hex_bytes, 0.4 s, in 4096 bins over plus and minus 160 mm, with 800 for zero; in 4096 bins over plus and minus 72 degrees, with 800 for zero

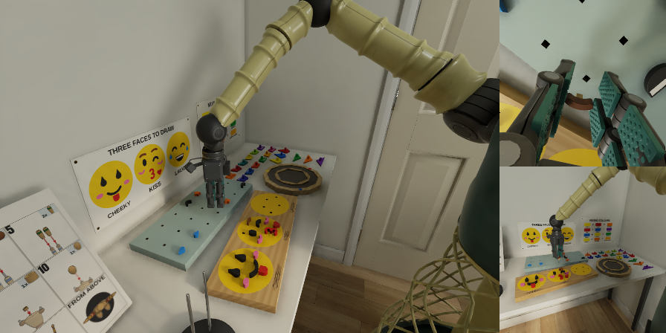R -107 429 651, 0 100 0, -4 0 100, 28. Base. Camera 510, 0 43 90, 100 0 0

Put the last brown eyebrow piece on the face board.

6AC67D7EB7FC804351D6A800800800
